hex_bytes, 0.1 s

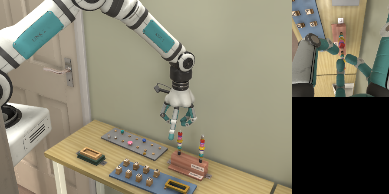R 121 643 1077, 0 100 0, 100 0 1, 21, tips 0 -18 133, 113 -37 129, 11 15 133, -11 15 133, -112 -36 130. Base. Camera 832, 0 44 90, 100 0 0

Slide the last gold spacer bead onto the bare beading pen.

81779B7AD7FD803606DE6800800800800800800800800800800800800800800800800800800
